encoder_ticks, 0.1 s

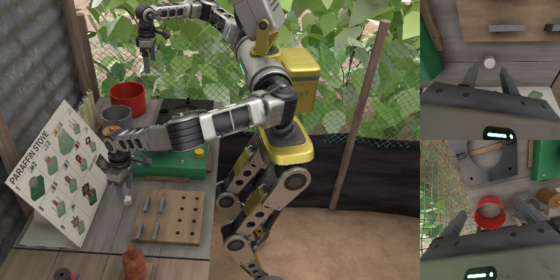R joints 106 70 -97 101 -83 97 -138, 423 -363 236, 0 0 -100, 19 98 0, 110. L joints 93 26 -122 74 -78 62 -160, 523 174 40, 1 0 -100, 42 91 0, 46. Torso joints 397. Base. Camera 363 1114 947, -10 -79 -60, -99 13 0
3258,2839,943,3192,1106,3150,478,110,3110,2346,662,2895,1160,2749,223,46,397,0,0,2048

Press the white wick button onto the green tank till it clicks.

3258,2840,943,3192,1106,3150,478,110,3074,2332,660,2865,1149,2727,217,46,397,0,0,2048
